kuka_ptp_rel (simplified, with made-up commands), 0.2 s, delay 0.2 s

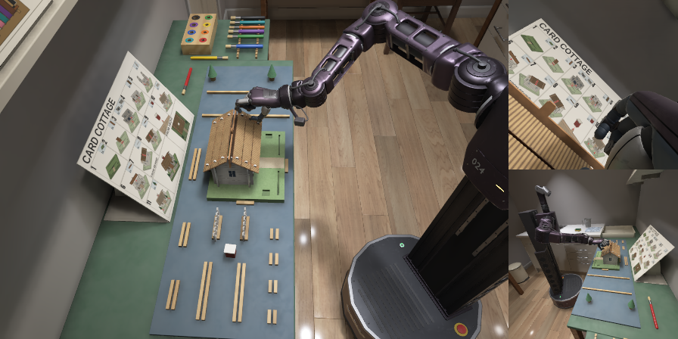R joints 77 89 -99 114 -7 -49 102, 503 -459 167, 55 -28 -79, 72 -31 62, 19, tips 13 17 91, 14 62 92, 5 37 62, -8 34 55, -18 33 50. Torso joints 694. Base. Camera 709 240 877, -18 -58 -80, -93 36 -5

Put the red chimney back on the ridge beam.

GRIP(78.1)
SET_thumb({thumb_x -0.2, thumb_y -11.7, thumb_z 1.3})
SET_index({index_x 1.4, index_y 8.7, index_z 0.6})
SET_middle({middle_x 0.8, middle_y 33.9, middle_z 15.0})
